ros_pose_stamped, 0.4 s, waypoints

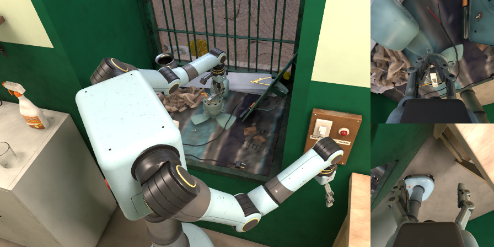R 516 -241 248, 0 0 -100, 0 -100 0, 104. L 536 490 134, 1 0 -100, 12 -99 0, 13. Camera -50 -677 1342, 21 65 -73, 90 -43 -12
right_pose: {position: {x: 0.5165, y: -0.2409, z: 0.2481}, orientation: {x: 1.000, y: 0.000, z: 0.000, w: 0.000}}
right_gripper: {position: 0.1040}
left_pose: {position: {x: 0.5363, y: 0.4904, z: 0.1336}, orientation: {x: -0.998, y: -0.060, z: -0.004, w: 0.002}}
left_gripper: {position: 0.0127}

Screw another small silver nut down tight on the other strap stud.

right_pose: {position: {x: 0.5164, y: -0.2409, z: 0.2482}, orientation: {x: 1.000, y: 0.000, z: 0.000, w: 0.000}}
left_pose: {position: {x: 0.5361, y: 0.4867, z: 0.1331}, orientation: {x: -0.991, y: 0.131, z: -0.005, w: 0.002}}
left_gripper: {position: 0.0091}
